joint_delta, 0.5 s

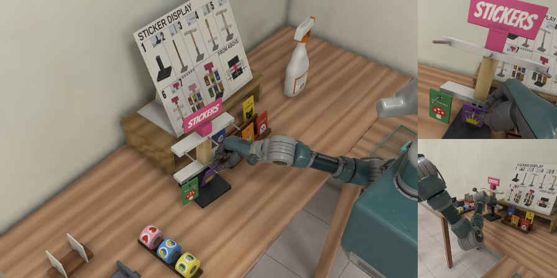R joints 22 24 -37 112 5 -58 58, 579 -5 136, 35 40 -85, 94 -9 34, 0, tips 15 37 125, 16 55 126, 7 43 68, -10 41 61, -21 40 55. Torso joints 814. Base. Camera -74 661 1209, 50 -48 -72, -70 -72 -1

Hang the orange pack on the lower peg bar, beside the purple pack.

R502504503510506491499504t501496500i499506500m500500502r500499503l500499503 B500500500
